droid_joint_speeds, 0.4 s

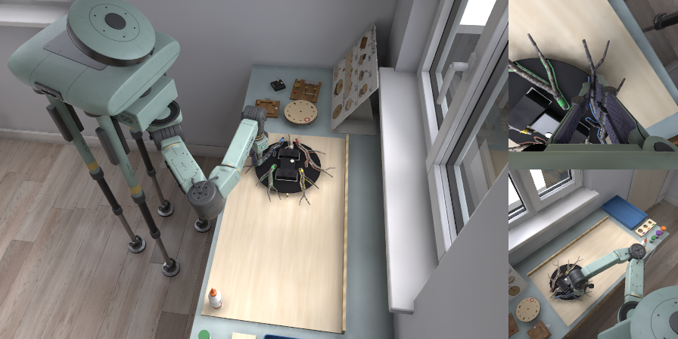R joints 38 94 -80 138 -80 94 -147, 500 167 46, 0 0 -100, -93 38 0, 7. Torso joints 572. Base. Camera 1064 -716 1338, -34 51 -79, 87 50 -5

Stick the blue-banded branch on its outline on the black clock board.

[0.00, -0.01, -0.02, 0.00, -0.02, -0.01, 0.00, 0.81, 0.000, 0.000, 0.000, 0.000]
